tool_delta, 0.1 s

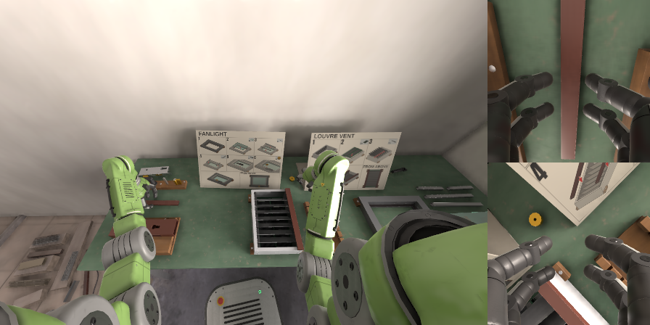R 292 616 408, 10 93 36, 73 18 -66, 33, tips 18 -24 146, 18 25 147, -18 24 147, -18 -24 146. L -454 710 372, 0 100 0, 1 0 100, 33, tips 18 24 147, 18 -24 147, -18 -24 146, -18 25 146. Base. Camera 744, 0 76 65, 100 0 0

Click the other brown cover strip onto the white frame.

R500500500500500500499t500501500i500500500m500501499r500500500 L500501506500500500501i500500500m500500500r500500500 B500500500
